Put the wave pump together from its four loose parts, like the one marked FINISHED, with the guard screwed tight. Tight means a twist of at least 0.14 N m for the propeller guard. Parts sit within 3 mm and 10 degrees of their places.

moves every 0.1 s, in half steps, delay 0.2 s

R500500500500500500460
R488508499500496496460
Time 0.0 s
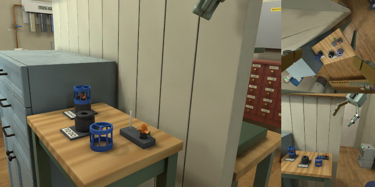C515 R524480366465585539487537408176e624333277

R471522494504492489460
R451540495507486481460
R439554494508480476460
R436564502509476473460
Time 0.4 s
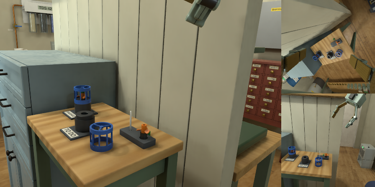C515 R520483365468586539493538408149e621334278

R440570509511476472460
R451568519513478472460
R459568526516478473460
R465568534516466473460
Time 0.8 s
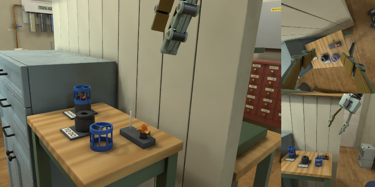C515 R507497366480589540518544412091e601341286

R470570539515450471460
R479570539513434467500
R481568538513420463500
R482566537514414460500
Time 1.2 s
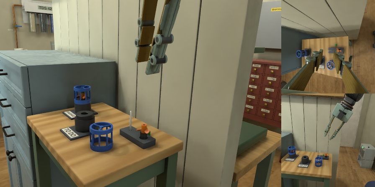C515 R500512373488589544553544427034e583352293

R481568538514412460500
R478572537514414460500
R480570532513420463500
R481560525511432468500
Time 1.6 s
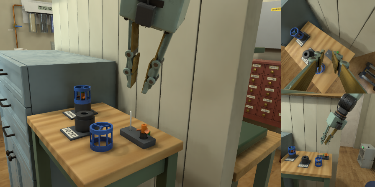C515 R495527381487589544595524479030e573361302

R484542517508450476500
R489526510507466486500
R495512504504484494500
hold
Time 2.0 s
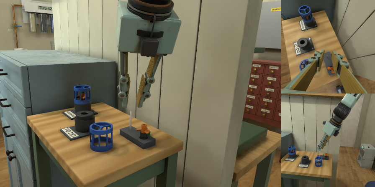C515 R491539386487589545597502524030e564371309

hold
hold
R500512500500500500488
R499524498
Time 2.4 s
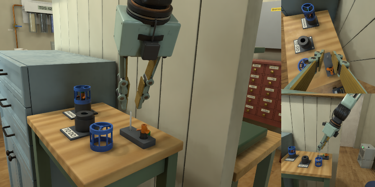C515 R491540386487588545596500528030e563372310

R500532500
R500530500
R500528500
R499522498
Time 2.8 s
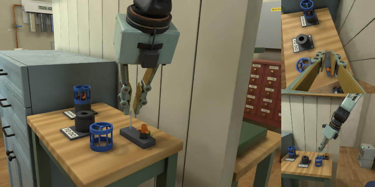C515 R491545386487588545596500528018e561374311

hold
hold
hold
hold
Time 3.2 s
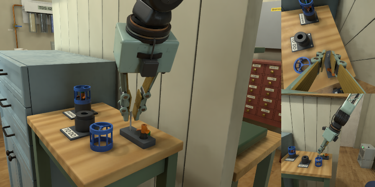C515 R491549386487588545596500528018e559377312

R500502500500500500482
hold
hold
hold
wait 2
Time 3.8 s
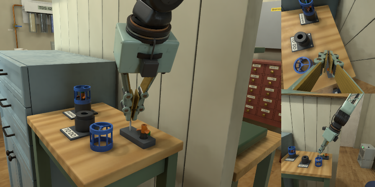C515 R491549386487588545596500528004e559377313

R501498502
R501486502
R500474500
R499464498
R497462499
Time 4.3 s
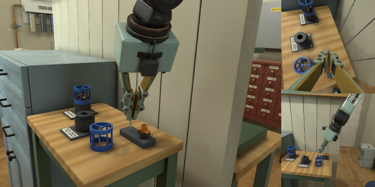C515 R491548386487588545596500528003e559376312

R487450502500498500500
R471442505
R443448511499496498500
R417464515
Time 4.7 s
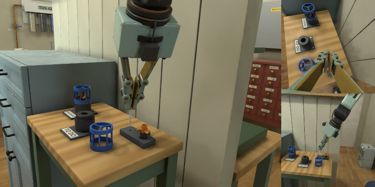C515 R490539386486588545596500529003e563372310

R402484518500496500500
R400494519
R411500518504496505500
R425506516504496505500
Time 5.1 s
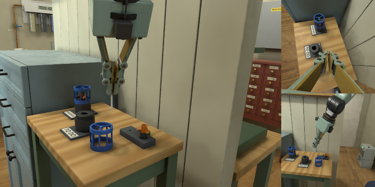C515 R474531389487589543595499531003e559374309

R451508513503496505500
R472512507
R488508503
hold
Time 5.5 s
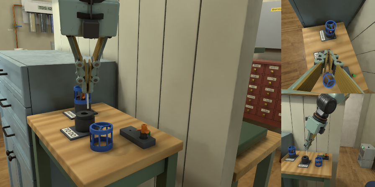C515 R459531391486589543595499532003e551383310

R500500500
hold
hold
hold
